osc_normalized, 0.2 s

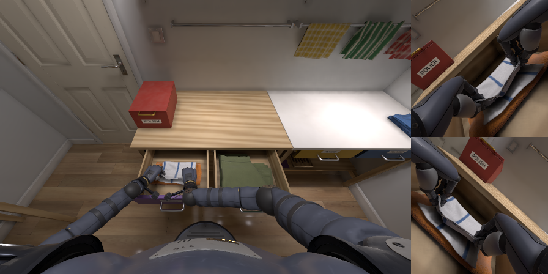R 435 107 61, 30 6 -95, 94 18 30, 0, tips 14 42 124, 22 51 126, 3 52 126, -13 47 122, -27 49 110. L 447 254 58, 27 -11 -96, -89 34 -29, 0, tips 15 -40 125, 22 -52 126, 3 -51 126, -12 -47 122, -27 -49 109. Base. Head 0 52. Camera 125 1 830, 62 0 -79, 0 -100 0

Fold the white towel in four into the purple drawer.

[-0.035, -0.005, -0.011, -0.013, 0.029, -0.014, 1.00, 0.000, 0.000, 0.000, 0.000, 0.000, 0.000, 0.000, 0.000, 0.000, 0.000, 0.000, 0.000, 0.000, 0.000, 0.000, -0.028, -0.005, -0.005, 0.012, 0.022, -0.011, 1.00, 0.000, 0.000, 0.000, 0.000, 0.000, 0.000, 0.000, 0.000, 0.000, 0.000, 0.000, 0.000, 0.000, 0.000, 0.000, 0.000, 0.000, 0.000, 0.000, 0.000]
